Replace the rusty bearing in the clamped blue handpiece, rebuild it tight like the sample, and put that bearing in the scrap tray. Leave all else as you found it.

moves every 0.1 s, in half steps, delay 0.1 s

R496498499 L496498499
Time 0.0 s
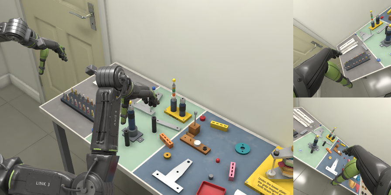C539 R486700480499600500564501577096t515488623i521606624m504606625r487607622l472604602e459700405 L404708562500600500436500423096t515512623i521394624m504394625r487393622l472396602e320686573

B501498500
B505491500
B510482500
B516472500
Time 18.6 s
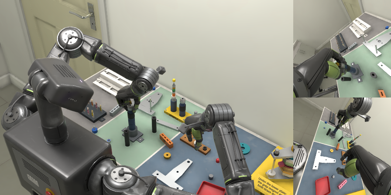C539 R532731474500600500461500592016t515525625i515568626m506543574r490540566l479539560e551709384 L478745538500600501576501435011t513468624i525445625m506439625r490457556l478458551e430672541

L494494494497510501500t501492498i499504499m500506498
L494494492497518501500t500501500i500499500m500499500
L496496492498528499500t499503500i500498500m500497500
L497496495500550500500t498505500i500496500m500496500
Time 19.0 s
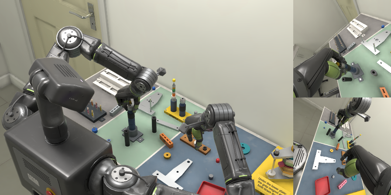C539 R532731474500600499461500592016t515525625i515568626m506543574r490540566l479539560e551709384 L478745537500600500570500428015t515469624i526442626m506437626r490457556l478458551e429671542

L497496497500572500500t499511500i499487499m500490499r500502503l500501503
L496498499501590498500t501507500i499486498m500490499r500503504e448486517
L497498501501600498500i498488498m500494499r500502507l501502506
L497498501500606500500t501500500i499497500m500500501l500501503
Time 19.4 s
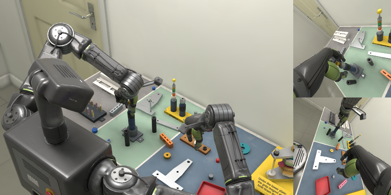C539 R532731474500600500461500592016t515525625i515568626m506543574r490540566l479539560e551709384 L478745536500600500520500402035t514478624i525429625m506427625r490459559l478459553e422669544

L498498499500606500500i499502501m500502500r500500504l500500503e411510531
L496498499501606498500m500502500l500500502
L494498498501606498500r500500502e395530528
L494498498500604500500
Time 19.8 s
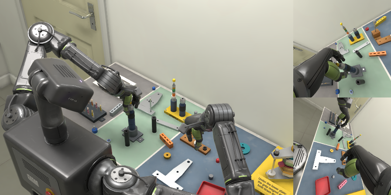C539 R532731474500600500461500592016t515525625i515568626m506543574r490540566l479539560e551709384 L478745536500600500444500417034t514478624i524429625m506429625r490460564l478460558e403671551

L496498501500602500500l501500501e412532512
L497498501499590497500e431524506
L497496501499576497500
L497498501501572498500l500501501
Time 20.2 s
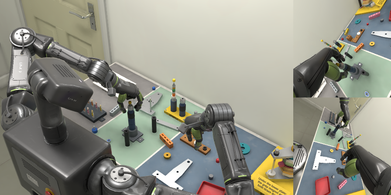C539 R532731474500600500461500592016t515525625i515568626m506543574r490540566l479539560e551709384 L477745536499600500404499473034t514478624i524429625m506429625r490460566l479460559e384677555

L497498501501570498500
L497498501500572500500e494564519
L495500503500572500500e503586524
L495502503500580500500e520594523
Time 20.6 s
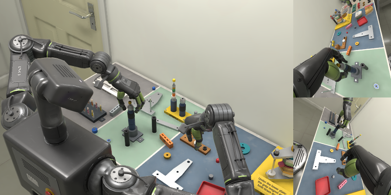C539 R532731474500600500461500592016t515525625i515568626m506543574r490540566l479539560e551709384 L477745536499600500403499525034t514478624i524429625m506429625r490460566l478461560e380686558

L495500503500592500500e545580518
L496500501500600500500
L498498499501604498500
L501498498501608498500
